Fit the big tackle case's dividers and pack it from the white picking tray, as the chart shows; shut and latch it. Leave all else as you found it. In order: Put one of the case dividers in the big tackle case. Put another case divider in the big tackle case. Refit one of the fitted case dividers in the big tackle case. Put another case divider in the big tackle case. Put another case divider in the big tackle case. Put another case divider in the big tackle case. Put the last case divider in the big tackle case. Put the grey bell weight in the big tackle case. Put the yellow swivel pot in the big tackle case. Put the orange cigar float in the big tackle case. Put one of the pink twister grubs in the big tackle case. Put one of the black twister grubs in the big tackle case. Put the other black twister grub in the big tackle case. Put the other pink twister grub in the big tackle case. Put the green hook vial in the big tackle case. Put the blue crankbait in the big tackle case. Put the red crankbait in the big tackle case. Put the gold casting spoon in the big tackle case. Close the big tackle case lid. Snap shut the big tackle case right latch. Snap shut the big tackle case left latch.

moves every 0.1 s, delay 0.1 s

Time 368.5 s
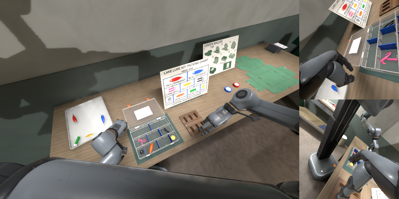C553 R585640307495600495409493460096t517487622i529605624m506607625r487540566e628555250 L457656307484598507468502405003t517468624i525440625m506456575r487459567e414600204 E506554

L448500518491504500500
L448500518493504500500
L448500518494504500500
L448501517494504499500
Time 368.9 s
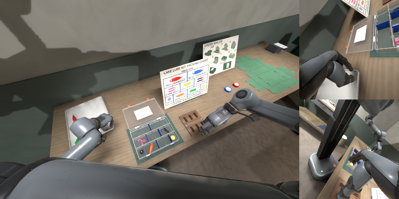C553 R584640307495600495409493460096t517487622i529605624m506607625r487540566e628555250 L434656315484599496463490408003t517468624i525440625m506456575r487459567e397593214 E506554

L448500517496504498500
L447500517497504498500
L448500517498504498500
L448500517499505497500
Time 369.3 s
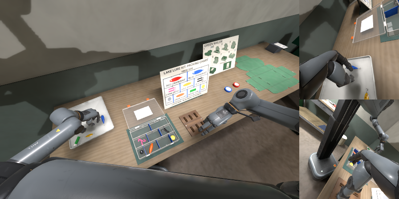C553 R584640307495600495409493460096t517487622i529605624m506607625r487540566e628555250 L412656322486599491457486411003t517468624i525440625m506456575r487459567e384580222 E506554

L447501517500505496500
L447501516502505496500
L446500517503505496500
L447499516503504495500
